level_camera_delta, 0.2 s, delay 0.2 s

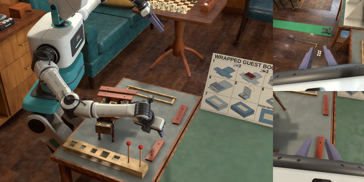R 74 1112 1287, 24 84 48, 89 1 -45, 54. L 137 943 2030, 61 79 -5, -9 0 -100, 39. Base. Camera 1196, -1 57 82, 100 1 0

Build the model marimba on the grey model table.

R505535485498499500500 L500500500 B500500500
